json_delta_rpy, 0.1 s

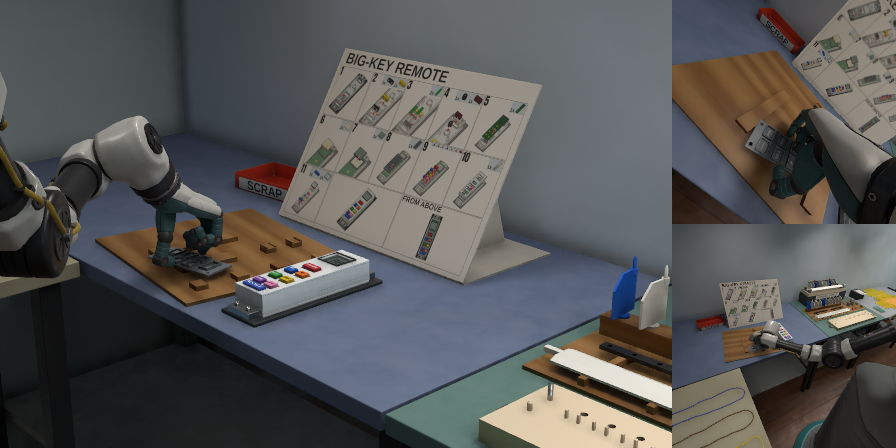R 646 -269 14, 0 0 -100, 82 -58 0, 32, tips 15 14 108, 16 79 109, 6 44 74, -10 40 66, -22 39 60. Base. Camera -866 -582 582, 95 6 -32, 6 -100 -1

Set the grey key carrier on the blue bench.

{}
